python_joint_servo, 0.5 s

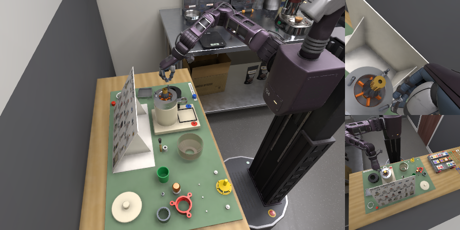R joints 118 67 -117 118 68 -61 57, 495 -253 1066, 0 0 -100, 100 0 0, 5, tips 13 30 105, 20 47 106, 6 48 106, -8 35 51, -18 34 46. Torso joints 702. Base. Camera 595 539 1665, -10 -68 -73, -99 17 -2
arm.servo_j([2.052, 1.177, -2.040, 2.061, 1.183, -1.066, 0.997])
arm.gripper.move(0.005)
arm.move_thumb(0.013, 0.030, 0.105)
arm.move_index(0.020, 0.047, 0.106)
arm.move_middle(0.006, 0.048, 0.106)
arm.move_ring(-0.008, 0.035, 0.051)
arm.move_little(-0.018, 0.034, 0.046)
torso.move(0.702)
base.move(0.000, 0.000, 0.000)

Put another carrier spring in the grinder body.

arm.servo_j([2.027, 1.178, -2.045, 2.068, 1.152, -1.051, 1.017])
arm.gripper.move(0.000)
arm.move_thumb(0.014, 0.037, 0.103)
arm.move_index(0.019, 0.042, 0.105)
arm.move_middle(0.005, 0.045, 0.105)
